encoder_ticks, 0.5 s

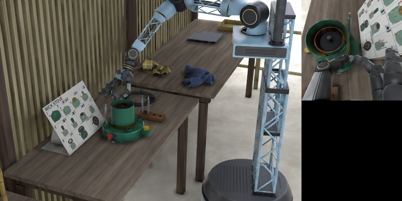R joints 27 84 49 84 -35 17 33, 841 218 186, 22 59 -78, 94 -34 1, 8, tips 0 -18 175, 30 105 172, 0 13 177, -30 95 176. Torso joints 811. Base. Camera 246 2767 1420, 14 -89 -43, -99 -15 0
2352,3008,2601,3009,1648,2237,2426,8,0,-18,175,30,105,172,0,13,177,-30,95,176,811,0,0,2048

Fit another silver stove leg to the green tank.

2352,3007,2601,3008,1648,2238,2427,17,0,-24,175,30,109,170,0,20,178,-30,104,172,811,0,0,2048
